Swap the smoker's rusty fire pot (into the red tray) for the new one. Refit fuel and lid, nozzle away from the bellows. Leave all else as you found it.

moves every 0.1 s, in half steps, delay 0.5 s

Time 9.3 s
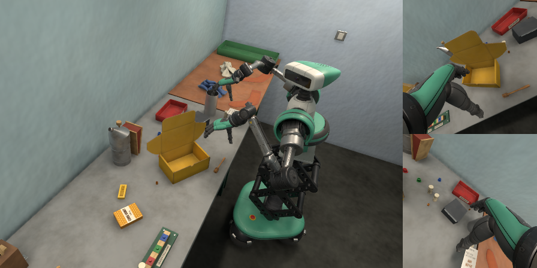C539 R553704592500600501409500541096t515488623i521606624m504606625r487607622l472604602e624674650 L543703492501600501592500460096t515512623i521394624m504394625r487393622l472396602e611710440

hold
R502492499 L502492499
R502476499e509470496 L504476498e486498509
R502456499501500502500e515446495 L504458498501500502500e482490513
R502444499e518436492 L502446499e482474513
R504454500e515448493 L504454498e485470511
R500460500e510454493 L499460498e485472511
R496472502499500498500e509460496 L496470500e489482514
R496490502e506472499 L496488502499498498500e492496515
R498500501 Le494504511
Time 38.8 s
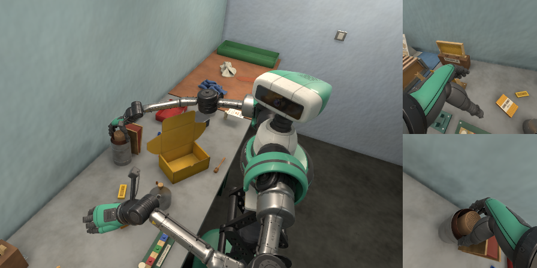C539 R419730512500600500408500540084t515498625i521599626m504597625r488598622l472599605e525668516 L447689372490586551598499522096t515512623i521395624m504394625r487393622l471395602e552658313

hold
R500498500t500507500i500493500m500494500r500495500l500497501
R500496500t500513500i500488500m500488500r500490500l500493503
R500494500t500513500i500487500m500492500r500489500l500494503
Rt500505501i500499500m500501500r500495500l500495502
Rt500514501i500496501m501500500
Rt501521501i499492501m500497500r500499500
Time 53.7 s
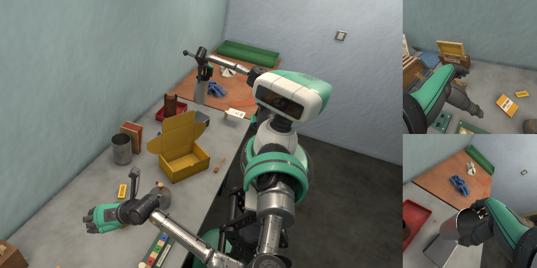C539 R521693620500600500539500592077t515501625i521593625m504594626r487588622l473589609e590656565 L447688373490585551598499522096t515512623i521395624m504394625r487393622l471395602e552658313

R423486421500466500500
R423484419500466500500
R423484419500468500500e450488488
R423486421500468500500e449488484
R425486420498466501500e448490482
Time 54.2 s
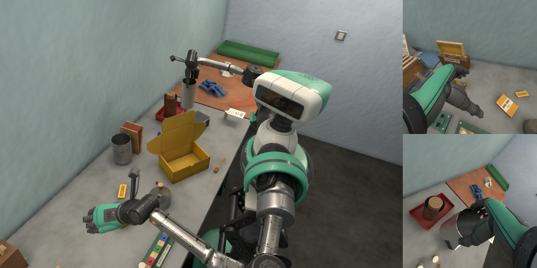C539 R500690599500600500509500600077t515501625i521593625m504594626r488588622l473589609e582655565 L447688373490586551598499522096t515512623i521395624m504394625r487393622l471395602e551658313

R425488420498466501500e446494479
R424488418501466502500e444492475
R424490418501466502500e445494473
R424492418501466502500e444494469
R426492417500466500500e444494464
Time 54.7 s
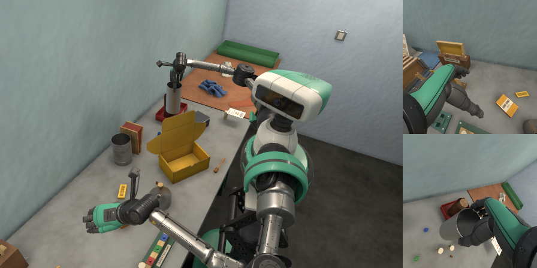C539 R480687578501600500478500598077t515501625i522593625m504594626r488588622l473589609e569652561 L447688372490586551598499522096t515512623i521395624m504394625r487393622l471395602e552658313

R426494417500466500500e444494460
R426494417499466503500e445494457
R428496417499466503500
R428496417501466502500t501518500r500498500
R428498417501468502500
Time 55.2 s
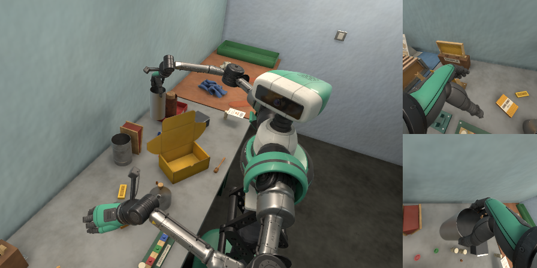C539 R459685557500600500449500586077t515501625i522593625m504594626r488588622l473589609e555651554 L447689372490586551598499522096t515512623i521395624m504394625r487393622l471395602e551659313

R428500417501468502500
R432502419498468501500
R437502426498470501500
R450500440501476502500
R465498459501484502500
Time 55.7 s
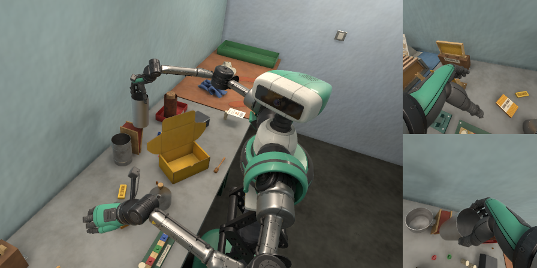C539 R440684535501600500425500566077t515501625i522593625m504594626r488588622l473589609e540649542 L447688372490586551598499522096t515512623i521395624m504394625r487393622l471395602e552658313

R482498480499492503500
R495498494
R501498502501500502500
hold
hold
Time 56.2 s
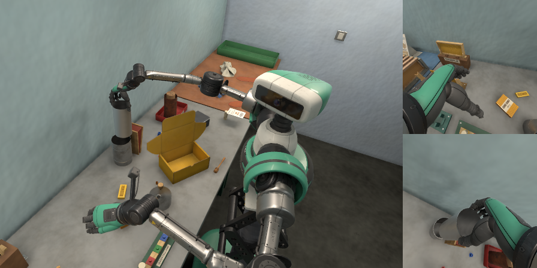C539 R423685515501600500410501544077t515501625i522593625m504594626r487588622l472589609e527649523 L447689372490586551598499522096t515512623i521395624m504394625r487393622l471395602e552658313

hold
R500506500501500497500
R498514501
R497524499501500497500
R498528501502500499500
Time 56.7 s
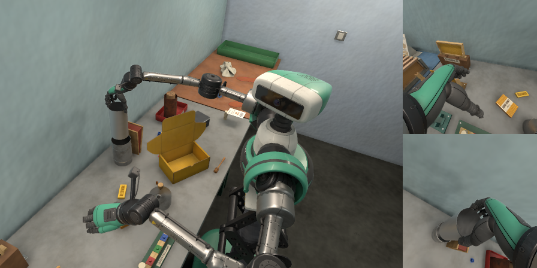C539 R420685513500600500409500540077t515501625i521593625m504594626r487588622l472589609e526649519 L447688373490586551598499522096t515512623i521395624m504394625r487393622l471395602e552658313

R500528500
R500524500
R500518500
R502514499
hold
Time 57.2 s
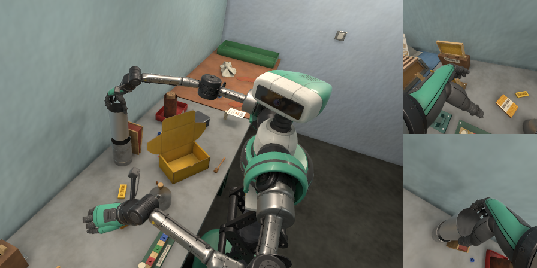C539 R420688513502600501409501540077t515501625i521593625m504594626r487588622l472589609e525650518 L447689372490585551598499522096t515512623i521395624m504394625r487393622l471395602e552658313

hold
R500498500
hold
hold
R502508499
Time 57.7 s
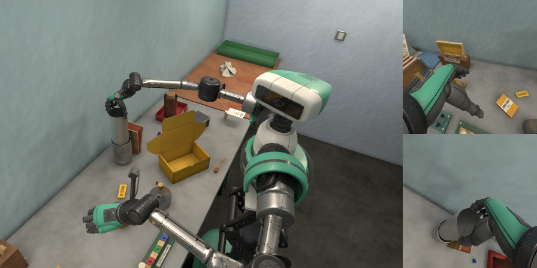C539 R420694513502600501409501540077t515501625i521593625m504594626r487588622l472589609e525653518 L447689372490585551598499522096t515512623i521395624m504394625r487393622l471395602e552658313

R502520499
R501542502
R501558502
R501568502
R500570500
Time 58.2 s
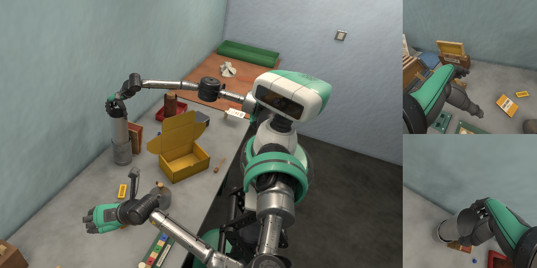C539 R420695513502600501409501540077t515501625i521593625m504594626r487588622l472589609e525653518 L447689372490585551598499522096t515512623i521395624m504394625r487393622l471395602e552658313

R502572499
R502572499
R500566500
R500558500
R502542499
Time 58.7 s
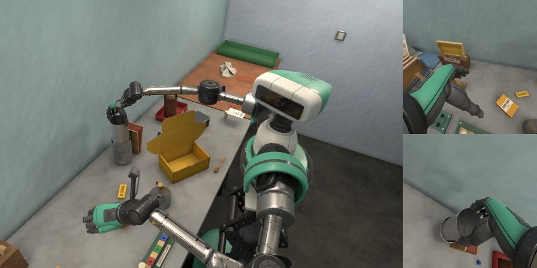C539 R420707513502600502408501540077t515501625i521593625m504594626r487588622l472589609e525658519 L447689372490585551598499522096t515512623i521395624m504394625r487393622l471395602e552658313

R502528499502500499500
R501518502
R500514500
hold
hold
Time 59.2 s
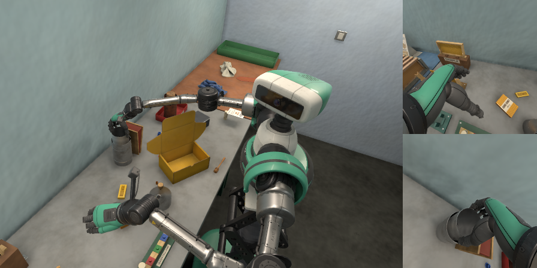C539 R420725513502600501408501540077t516501625i522593625m504594626r487588622l472589609e525666517 L447689372490586551598499522096t515512623i521395624m504394625r487393622l471395602e552658313

hold
R503500501
R503502501
R500502500
hold
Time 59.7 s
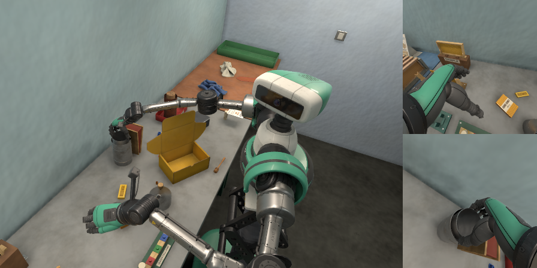C539 R420730513502600502408501540077t515501625i521593625m504594626r487588622l472589609e525669515 L447689372490585551598499522096t515512623i521395624m504394625r487393622l471395602e552658313

hold
Rt499517500i499489501m501494499
Rt499513501i499492501m501496500r500499500l500501500
Rt500505500i500497500m500499500
R501498502t501500500i500501500m500501500r500501500
